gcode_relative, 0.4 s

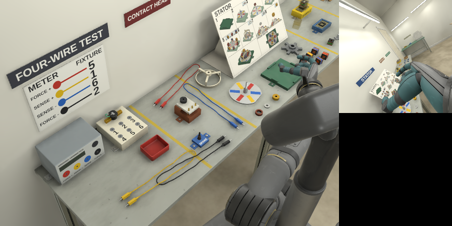R 271 -232 427, 99 -7 -15, -7 -100 -3, 40, tips 13 3 100, 13 74 99, 5 37 63. Base. Camera -212 568 1130, 55 -42 -72, -61 -79 -1

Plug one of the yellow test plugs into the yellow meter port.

G91 G1 X104.5 Y37.3 Z-21.2 A-3.7 B8.5 C12.4 S15.2
M100 (thumb) 1.3 12.9 -2.1
M100 (index) 2.4 -14.4 0.0
